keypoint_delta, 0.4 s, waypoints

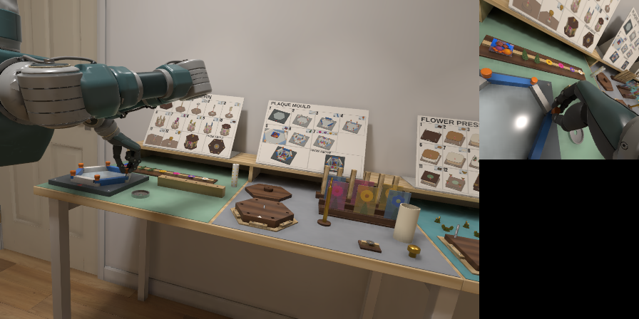R -367 270 942, -1 100 5, 71 -3 70, 6, tips 14 36 124, 25 57 126, 5 56 125, -10 43 56, -22 42 51. Base. Camera 334, 2 20 98, 99 -10 0

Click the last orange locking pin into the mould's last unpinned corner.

R500510500503500503495500495t504529487i496483492m500489495r500500500l500500500 B500500500
